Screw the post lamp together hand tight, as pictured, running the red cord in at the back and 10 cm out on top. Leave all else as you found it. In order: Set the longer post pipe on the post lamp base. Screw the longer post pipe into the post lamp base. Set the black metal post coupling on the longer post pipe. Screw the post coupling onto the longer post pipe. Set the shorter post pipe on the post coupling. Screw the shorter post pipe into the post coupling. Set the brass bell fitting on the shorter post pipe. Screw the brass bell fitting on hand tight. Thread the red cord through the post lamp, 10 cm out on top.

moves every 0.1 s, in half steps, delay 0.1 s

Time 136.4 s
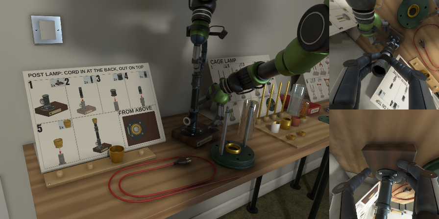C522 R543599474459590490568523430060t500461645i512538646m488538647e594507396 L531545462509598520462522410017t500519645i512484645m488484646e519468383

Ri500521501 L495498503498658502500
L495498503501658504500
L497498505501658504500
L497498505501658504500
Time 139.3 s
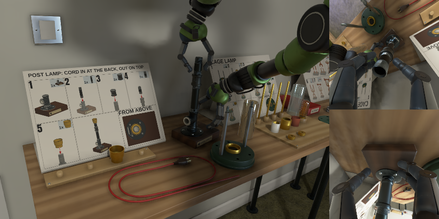C522 R543599474459591490568523430060t500461645i512538647m488538647e594507396 L531545462522598500402522501036t500528646i512474647m488474647e520477377

L499500494498344502500
L501498494498344502500
L501498494498344502500
L501498494498344500500
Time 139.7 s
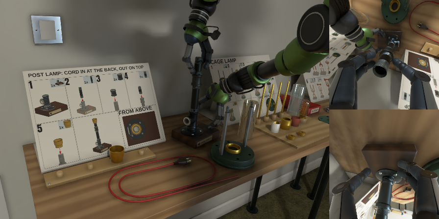C522 R543599474459591490568523430060t500461645i512538646m488538647e594507396 L531545462514598517434522428036t500527646i512474647m488474647e520470382

Ri500520501 L501498494498344500500
L501498494498344498500
L503498495498344498500
L503500497500344498500
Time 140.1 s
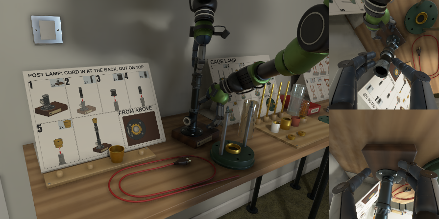C522 R543599474459590490568523430060t500461645i512538646m488538647e594507396 L531544462497598522510522403036t500527646i512474647m488474647e519466384

L503500497500344498500
L504500499500344498500
L502500500500342498500
L502498502500342498500
